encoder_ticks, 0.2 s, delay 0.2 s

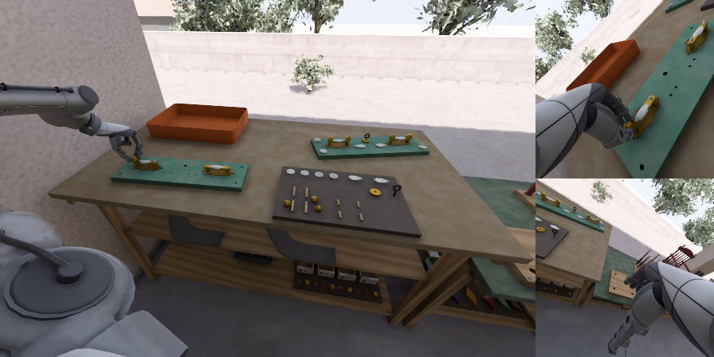R joints 15 136 -14 127 109 -36 36, 501 -450 255, 0 0 -100, 100 0 0, 104, tips 9 -10 133, 25 112 135, 7 113 135, -11 113 131. L joints 57 112 -82 80 138 -39 -38, 451 785 66, 0 0 -100, -100 3 0, 12, tips 16 -37 134, 25 -66 135, 7 -64 136, -11 -46 60. Torso joints 573. Base. Head 29 39. Camera 127 43 483, 68 38 -63, 49 -87 0
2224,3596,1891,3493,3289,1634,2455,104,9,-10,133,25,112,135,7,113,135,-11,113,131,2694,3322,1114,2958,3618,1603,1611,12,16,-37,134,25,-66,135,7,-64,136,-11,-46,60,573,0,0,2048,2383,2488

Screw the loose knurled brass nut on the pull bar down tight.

2225,3596,1890,3493,3290,1633,2454,104,9,-10,133,25,112,135,7,113,135,-11,113,131,2765,3167,1086,2604,3790,1185,1078,0,16,-51,130,24,-58,133,6,-57,133,-11,-46,61,572,0,0,2048,2381,2488
